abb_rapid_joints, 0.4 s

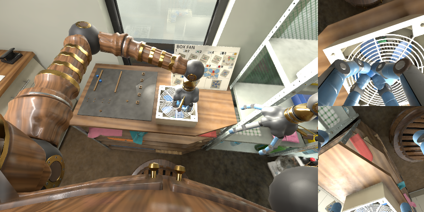R joints -69 -55 90 144 73 -109 -75, 366 -420 213, 9 15 -99, -25 96 12, 195, tips 0 -110 179, 109 0 179, 0 109 179, -109 0 179. L joints 15 85 -104 113 80 -80 37, 492 -92 155, 0 0 -100, -44 90 0, 11, tips 0 15 178, 15 0 178, 0 -16 178, -16 0 178. Torso joints 414. Base. Head 6 60. Camera 102 3 822, 49 5 -87, 10 -100 0
T_ROB_R: MoveAbsJ [-69.4,-55.1,90.1,143.9,73.0,-109.1,-74.6], vmax, fine, tool0;
T_ROB_R: g_MoveTo 195.4;
T_ROB_R: Set_thumb [0.0,-109.6,178.9];
T_ROB_R: Set_index [109.4,0.0,179.0];
T_ROB_R: Set_middle [0.0,109.5,179.0];
T_ROB_R: Set_ring [-109.4,0.0,179.0];
T_ROB_L: MoveAbsJ [14.6,85.0,-103.9,113.4,79.6,-79.5,36.8], vmax, fine, tool0;
T_ROB_L: g_MoveTo 11.1;
T_ROB_L: Set_thumb [0.0,14.9,177.7];
T_ROB_L: Set_index [14.9,0.0,177.9];
T_ROB_L: Set_middle [-0.3,-15.8,178.2];
T_ROB_L: Set_ring [-16.0,-0.4,177.5];
Set_torso [414.3];
Set_base [0.0,0.0,0.0];
Set_head [5.6,60.2];

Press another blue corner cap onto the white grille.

T_ROB_R: MoveAbsJ [-69.7,-55.2,90.5,144.1,73.3,-109.3,-74.1], vmax, fine, tool0;
T_ROB_R: Set_middle [0.1,109.4,179.0];
T_ROB_L: MoveAbsJ [4.5,84.2,-101.8,109.9,80.4,-81.1,40.9], vmax, fine, tool0;
T_ROB_L: g_MoveTo 0.0;
T_ROB_L: Set_thumb [0.0,-3.0,166.7];
T_ROB_L: Set_index [-11.0,-0.2,160.9];
T_ROB_L: Set_middle [-0.6,12.2,159.3];
T_ROB_L: Set_ring [10.0,-0.4,159.5];
Set_torso [411.5];
Set_base [0.0,-0.2,0.0];
Set_head [5.5,60.2];
